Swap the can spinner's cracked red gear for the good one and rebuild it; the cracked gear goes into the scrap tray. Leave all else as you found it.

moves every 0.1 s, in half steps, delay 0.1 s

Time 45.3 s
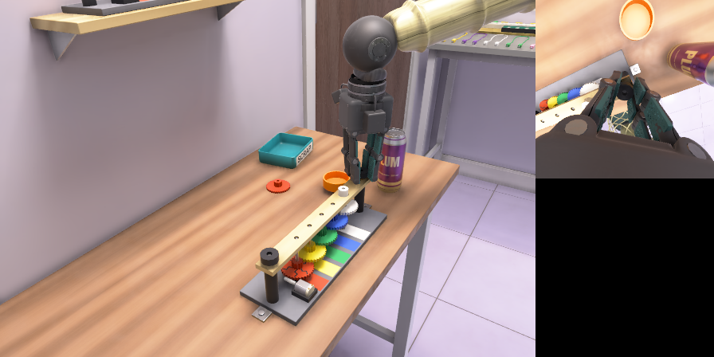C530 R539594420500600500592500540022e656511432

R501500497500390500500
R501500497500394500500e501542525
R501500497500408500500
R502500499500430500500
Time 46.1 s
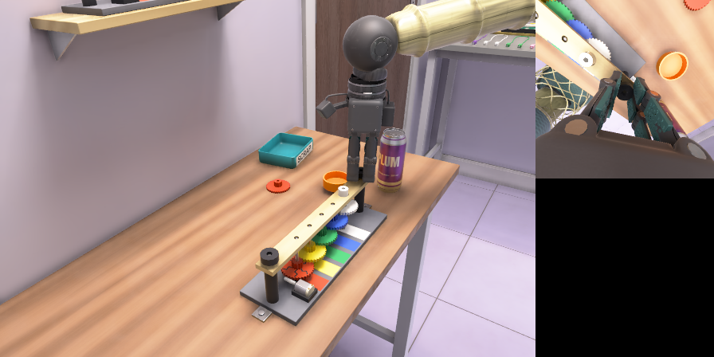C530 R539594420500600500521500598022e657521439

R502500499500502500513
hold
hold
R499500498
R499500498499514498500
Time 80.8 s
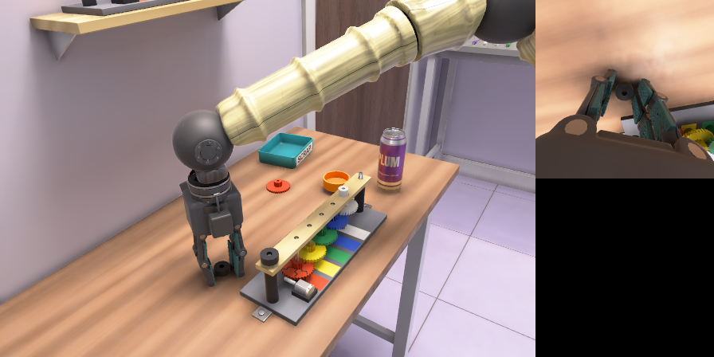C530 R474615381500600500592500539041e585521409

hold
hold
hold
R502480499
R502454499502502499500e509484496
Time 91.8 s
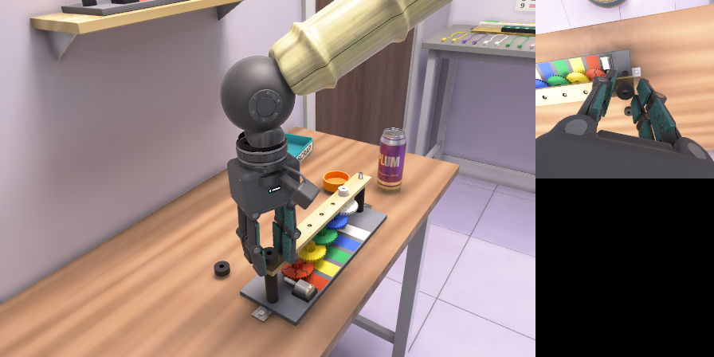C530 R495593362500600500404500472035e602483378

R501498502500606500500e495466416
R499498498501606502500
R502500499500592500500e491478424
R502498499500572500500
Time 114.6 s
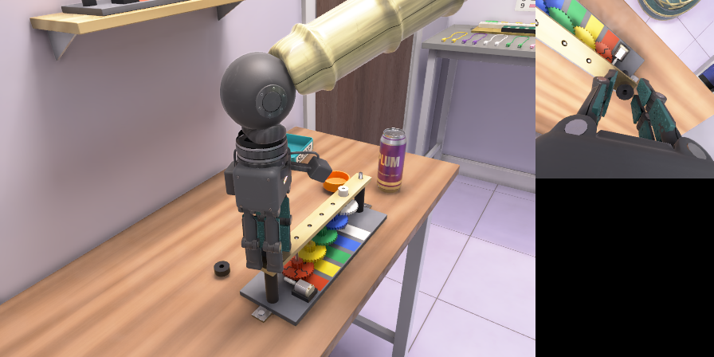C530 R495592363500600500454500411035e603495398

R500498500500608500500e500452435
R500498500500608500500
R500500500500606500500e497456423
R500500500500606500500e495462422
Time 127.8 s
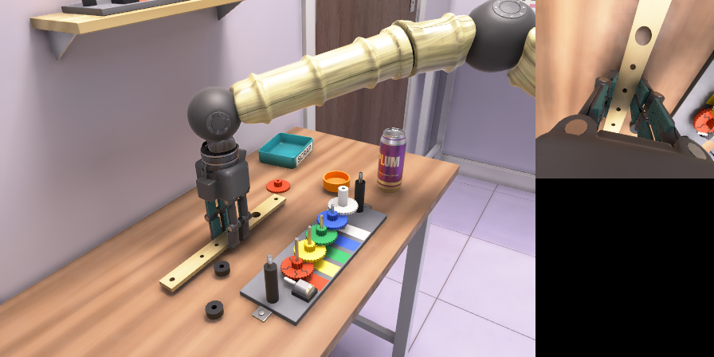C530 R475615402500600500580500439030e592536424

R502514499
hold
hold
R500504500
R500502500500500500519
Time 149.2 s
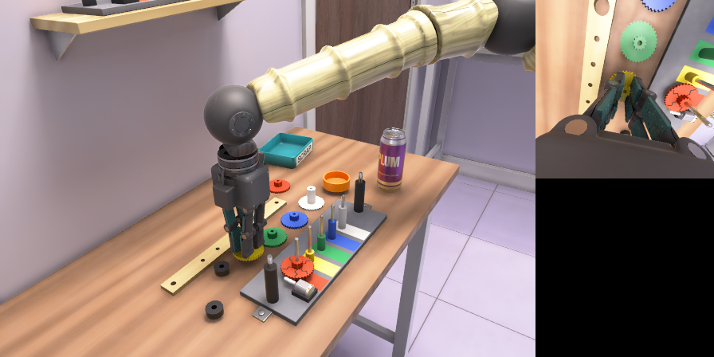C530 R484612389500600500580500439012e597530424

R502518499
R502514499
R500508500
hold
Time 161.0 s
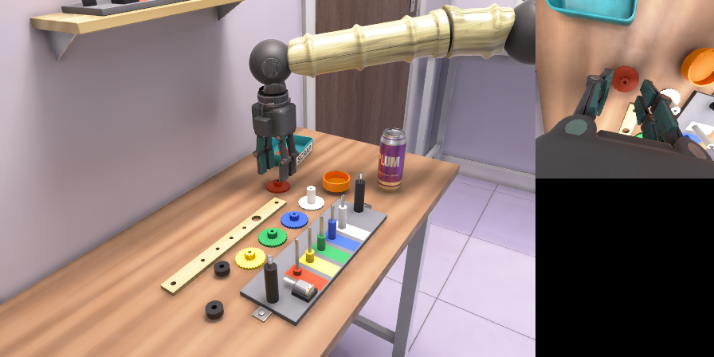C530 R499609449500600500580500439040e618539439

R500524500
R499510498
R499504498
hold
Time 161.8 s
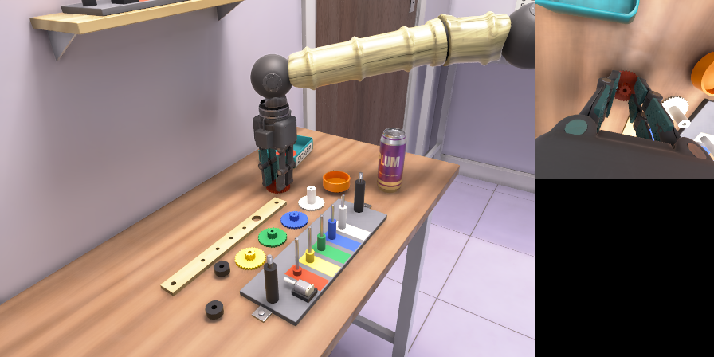C530 R499614449500600500580500439013e618541440

hold
hold
hold
hold
R500488500e503502501
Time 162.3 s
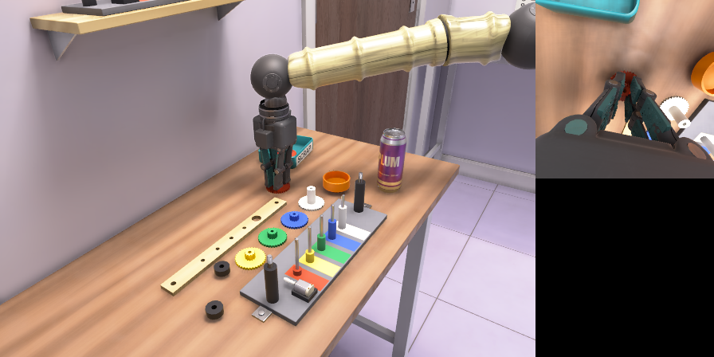C530 R499614449500600500580500439012e618541440

R501472497e504496500
R501442491e505476491
R501416480e507460484
R503410458e508454482
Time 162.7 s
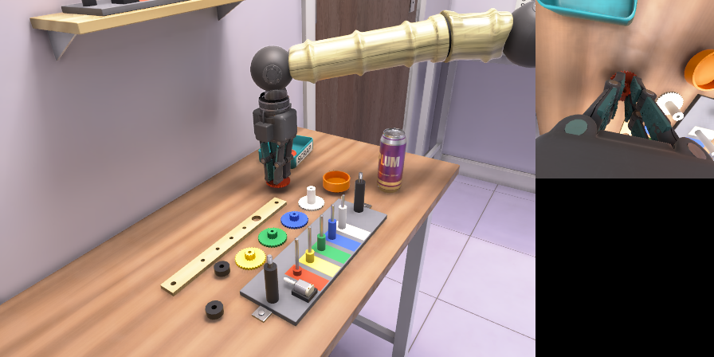C530 R499605448500600500580500439012e619536438

R507420437e510454483
R508438417e510458483
R509454404e509464484
R509472398e504468483
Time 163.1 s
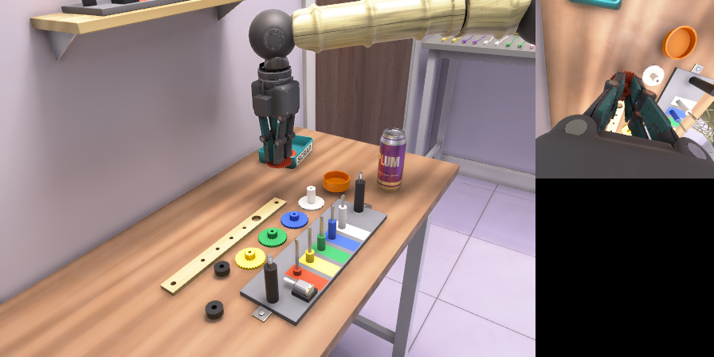C530 R500589433500600500580500439012e621527434

R510482395e502472484
R509492393e498476484
R508496391e493476483
R508502391e489478483
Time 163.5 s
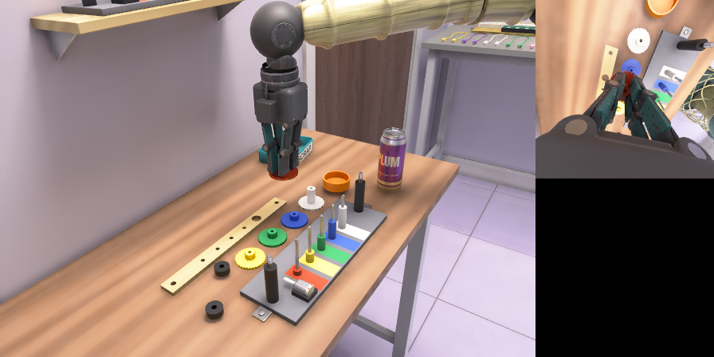C530 R502586411500600501579500439012e621521431

R511504392e488478481
R511506392e484480481
R508508396e478482478
R506514413e480486482
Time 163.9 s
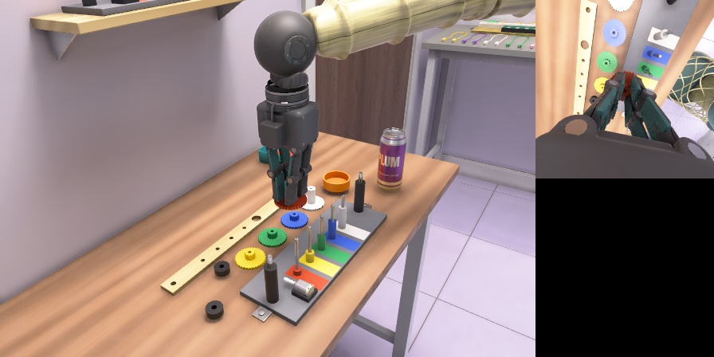C530 R505586387500600500580500439012e617516426

R505520438e484494487
R504520466e490502496
R501516491
hold
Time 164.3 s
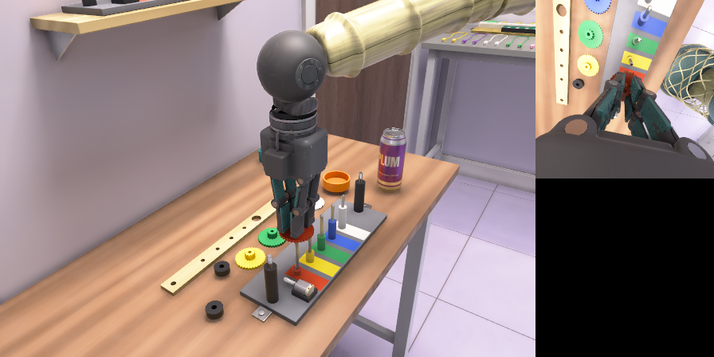C530 R506590376500600500580500439012e614515424

hold
hold
R499500498
hold
R499506498
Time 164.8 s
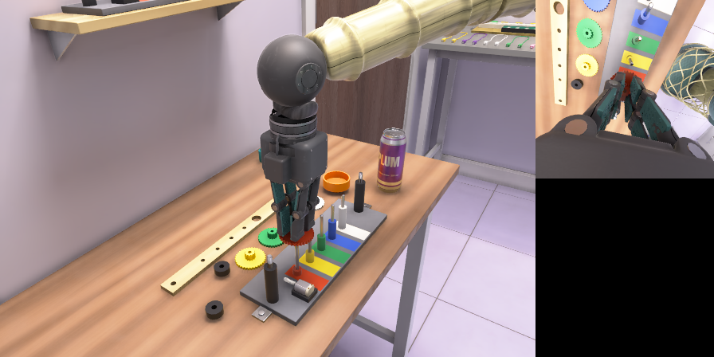C530 R505591376500600500580500439012e614515424

R499512498
R500516500
R500514500
hold
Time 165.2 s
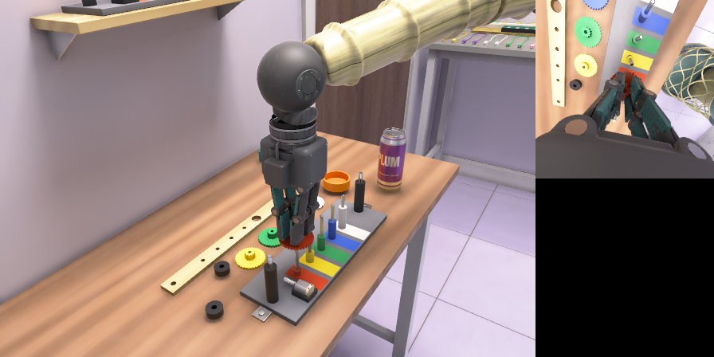C530 R506593376500600500580500439012e614516425

hold
hold
R500520500
R499542498e493518509
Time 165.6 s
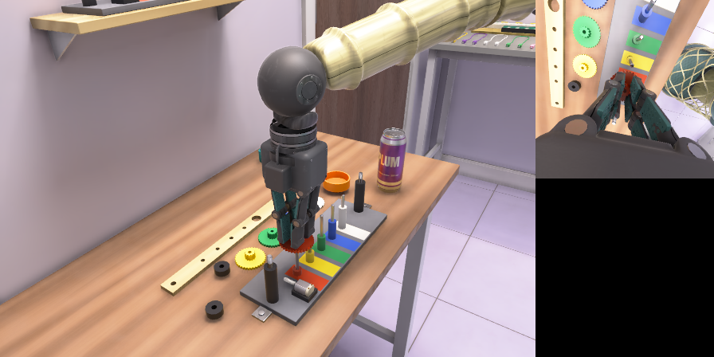C530 R505594376500600500580500439012e614517425

R499556498e489524511
R499556498e488522509
R499542498e492516507
R499526498e495510504
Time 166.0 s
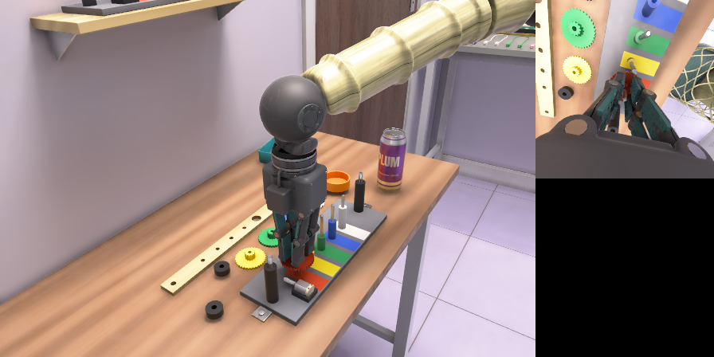C530 R505606376500600500580500439012e611521427

R501512497e499506503
Re501502502
hold
R499500498
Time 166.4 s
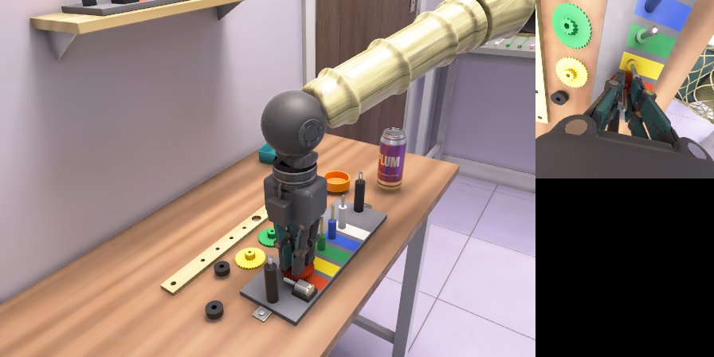C530 R506608376500600500580500439012e611522427

R499500498500500500519
hold
hold
hold
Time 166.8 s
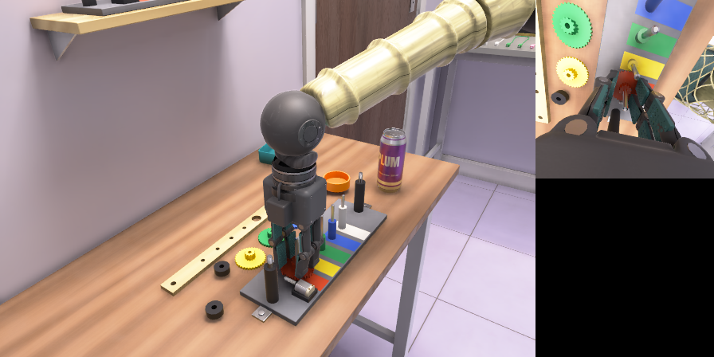C530 R505608376500600500579500439030e611522427

hold
hold
R500474500
R500450500
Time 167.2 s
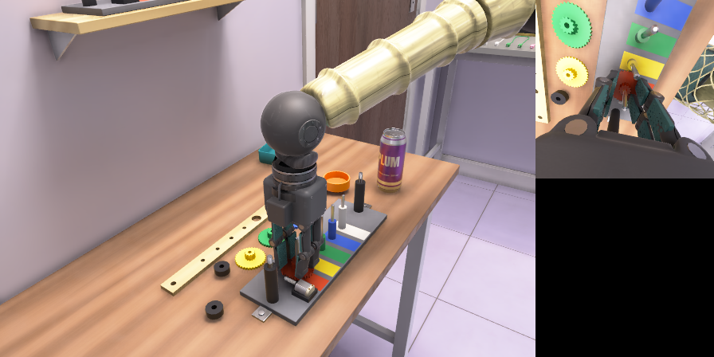C530 R505607376500600500579500439030e611521427

R501430497e514476492
R496428501e512480491
R476442516e496488489
R454462529500500500516e476500488
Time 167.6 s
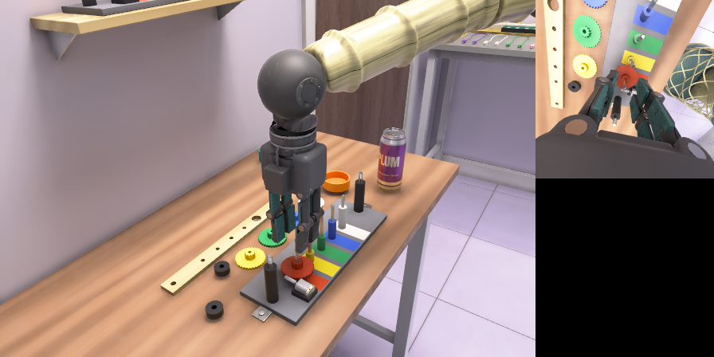C530 R504592377500600500580500439031e613517424

R429488543e456514487
R417512550e444528488
R429548543e447540495
R450574531e456544503
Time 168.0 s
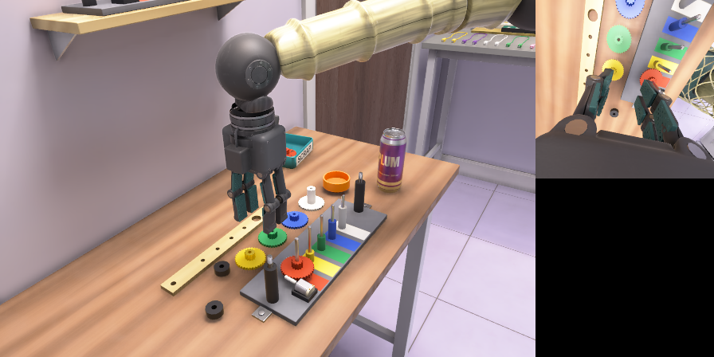C530 R488594387500600500580499439047e602522422

R472574517e474536506
R490556508e487524505
R498530501e495512504
hold
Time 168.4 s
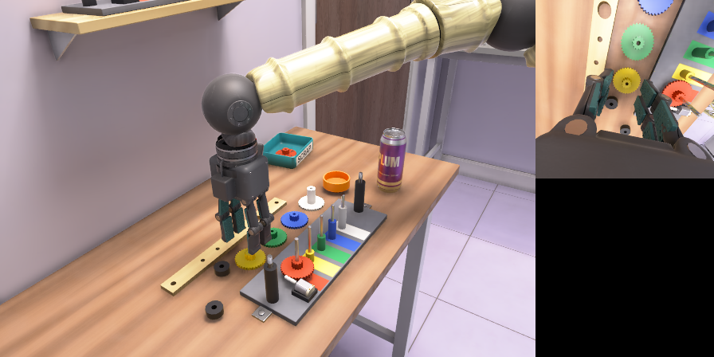C530 R484607389500600500580500439047e598528423

hold
hold
hold
hold
R503518497500500500484
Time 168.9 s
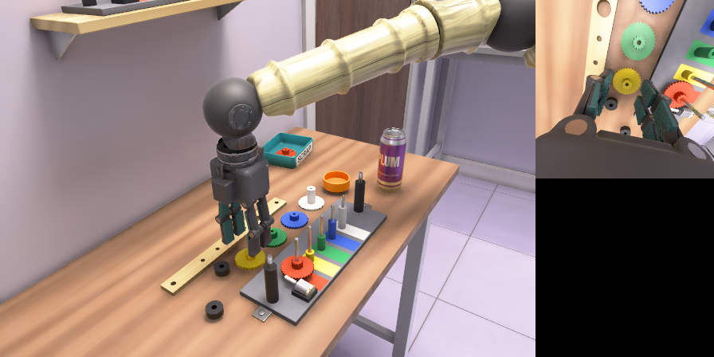C530 R484607389500600500580500439047e598528423

R507536495
R505538496
R502526499
R500512500
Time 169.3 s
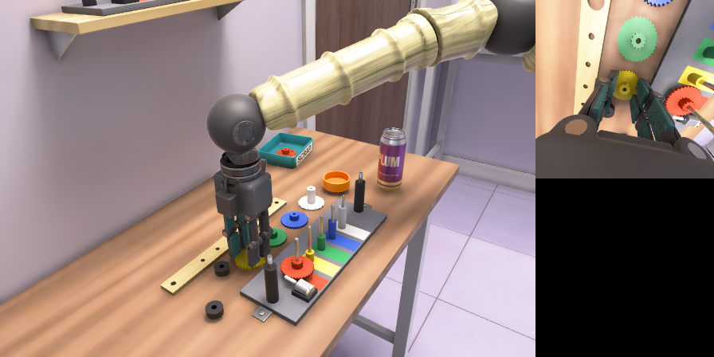C530 R485613388500600500580500439031e598530424

Re500508504
hold
R499500498500500500469
hold
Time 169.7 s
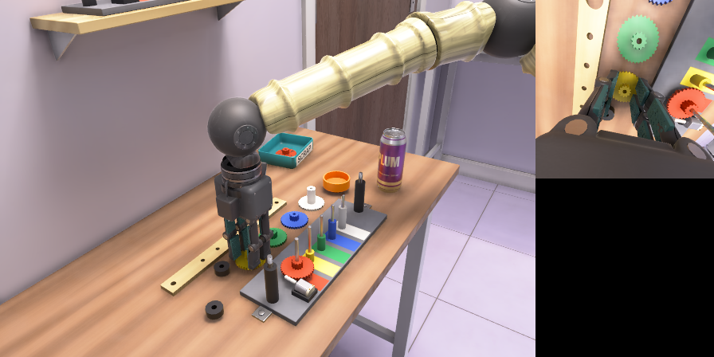C530 R485614389500600500580500439028e597531425

hold
hold
hold
hold
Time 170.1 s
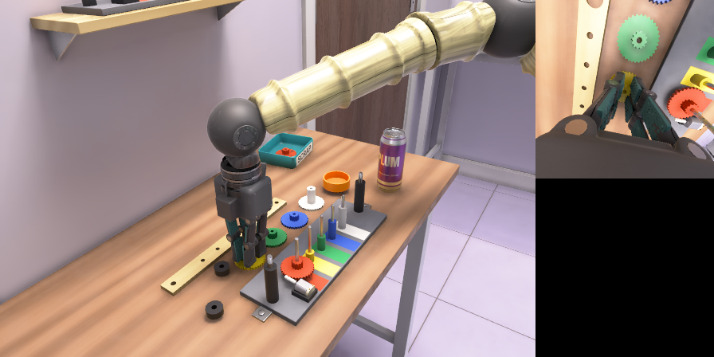C530 R485614388500600500580500439012e597531425

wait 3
R500488500
R502472499
R504446499
R506426500e514472492
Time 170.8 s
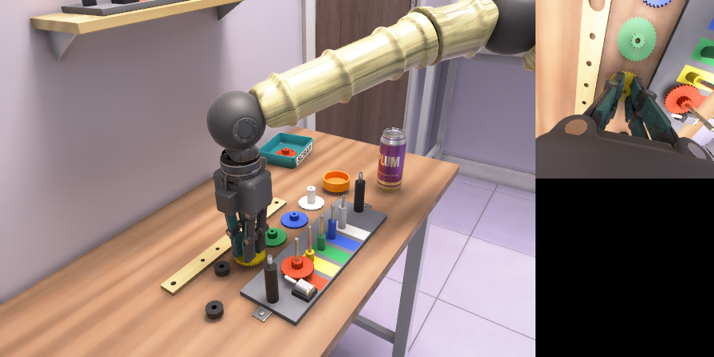C530 R485608388500600500580500439012e599527424

R514414497e523466493
R526414494e530462494
R546424490e546462501
R566444487e560466510
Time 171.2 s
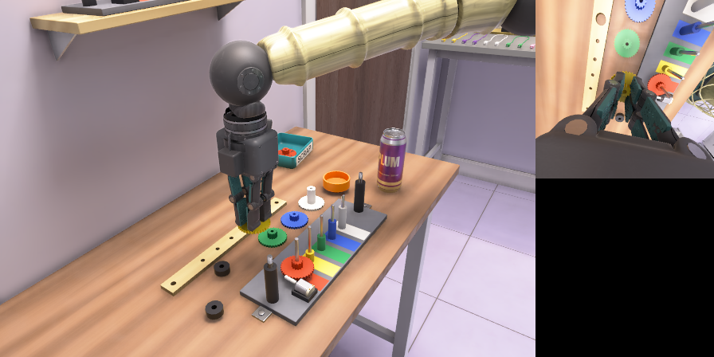C530 R491590387499600500580501439012e606520423

R580472485e568474518
R584496484e567484523
R570516487e554496522
R550524491e535502516
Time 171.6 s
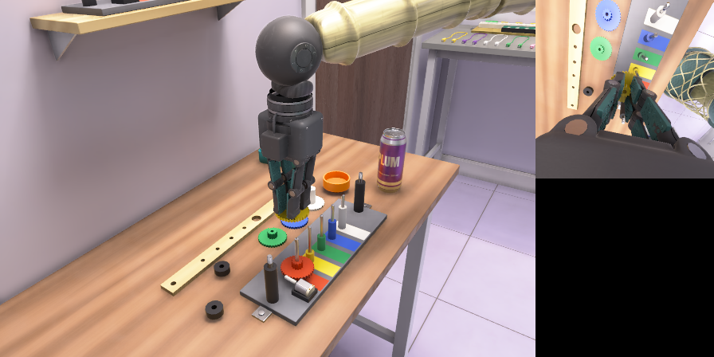C530 R508588384499600500580501439012e620516427

R526524494e514506509
R507518497
R500510500
hold
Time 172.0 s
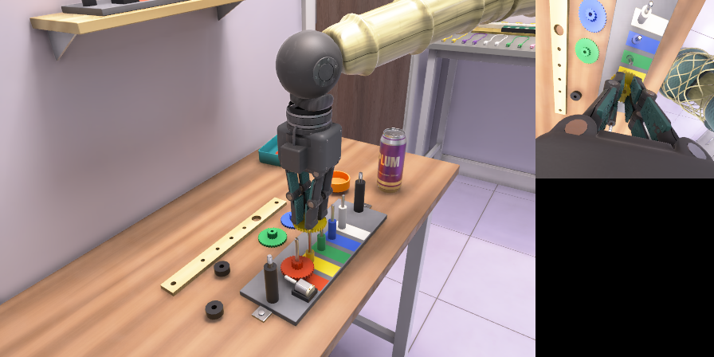C530 R511592383500600500580500439012e622517428

hold
hold
R499506498
R499514498
R499516498
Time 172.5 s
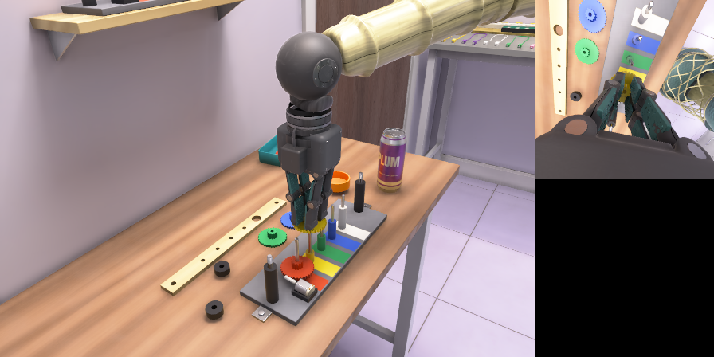C530 R511592383500600500580500439012e621517429

R500512500
hold
hold
R499500498
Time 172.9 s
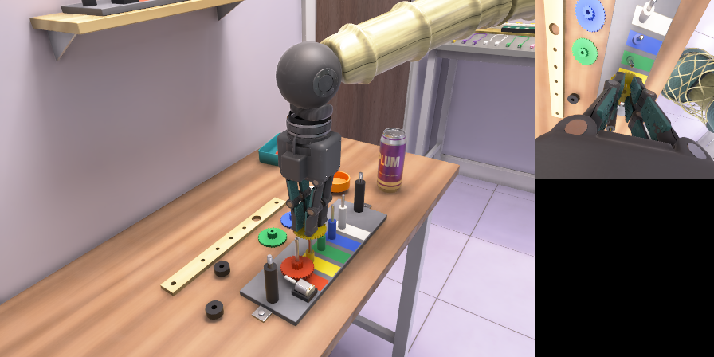C530 R511595384500600500580500439012e621517429

hold
R499502498
R499518498
R499536498e493518509
R499548498e491522510
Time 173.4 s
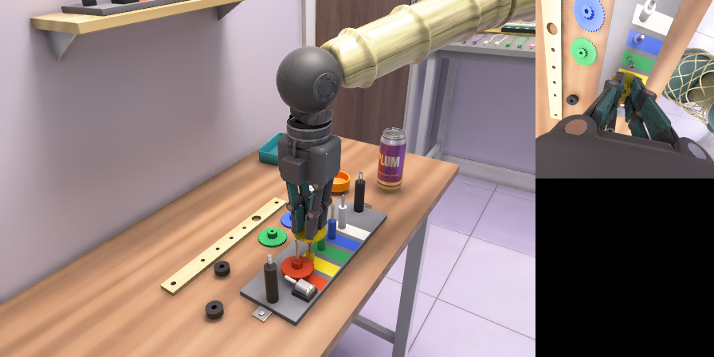C530 R511598384500600500580500439012e620519430

R499548498e490520508
R499534498e491514506
R499520498
hold
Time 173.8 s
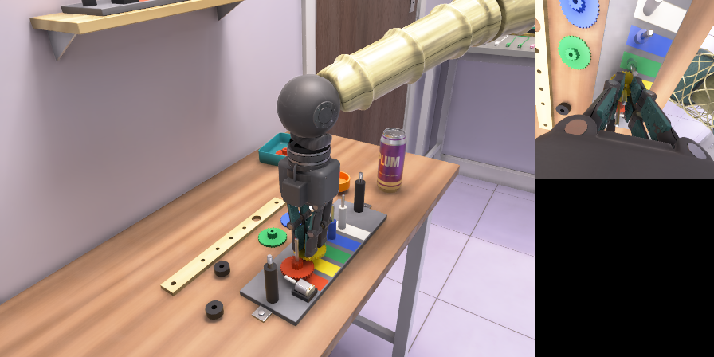C530 R511606384500600500580500439012e619522431

hold
R499500498
hold
R499500498500500500518
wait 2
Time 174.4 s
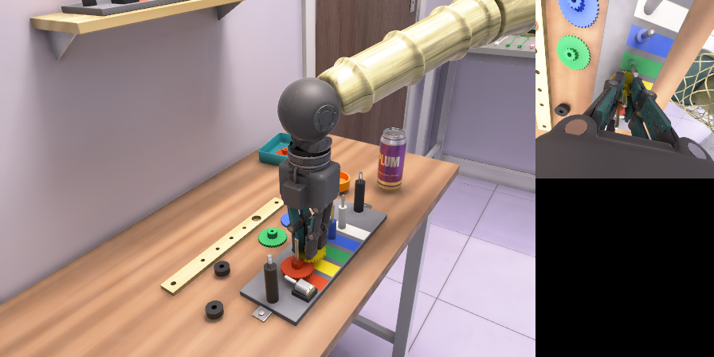C530 R511606383500600500580500439016e619522431

hold
hold
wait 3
R501500502
hold
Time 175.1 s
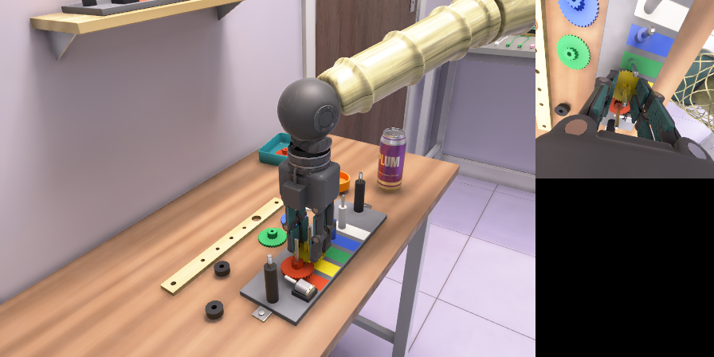C530 R511606383500600500580500439031e619522431

hold
hold
R502478499
R502456499
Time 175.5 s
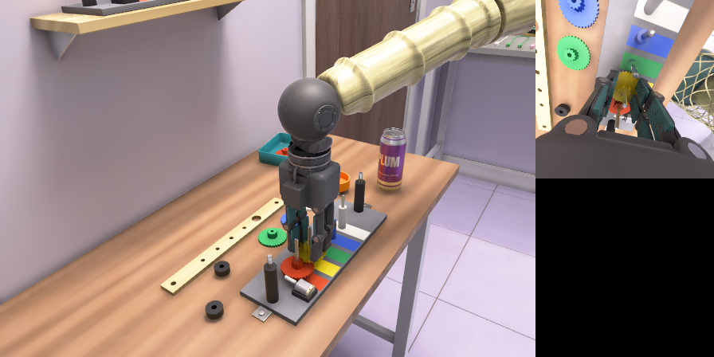C530 R511605384500600500580500439031e619521431

R499440498e512480491
R496436501e510482492
R482446520e500490494
R463462543500500500516e487500494
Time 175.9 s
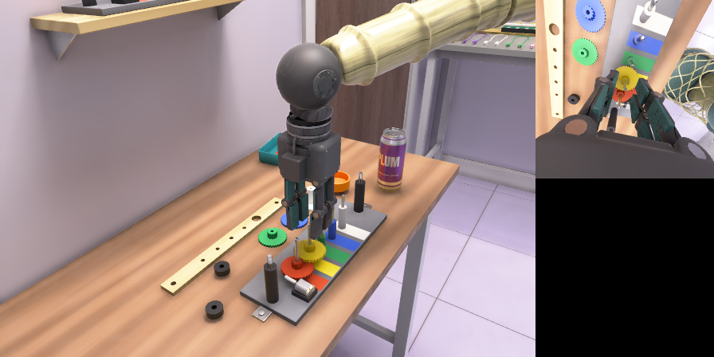C530 R510592385500600500579501439031e621518429

R445486563e473514498
R437510575e462528502
R444546565e460538507
R458574547e465542510
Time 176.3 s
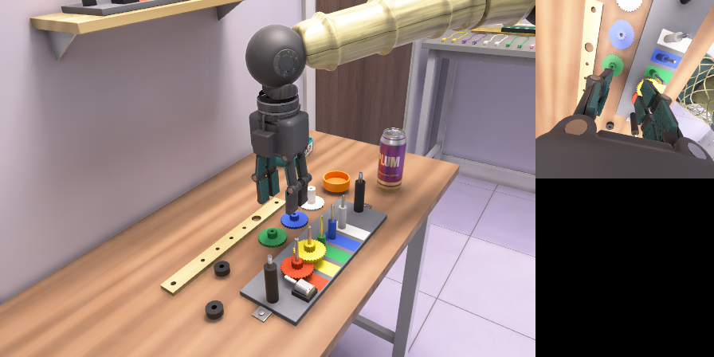C530 R498594400500600500580500439047e614523429

R478574526e478536511
R493556509e488526509
R500528500
R499510498
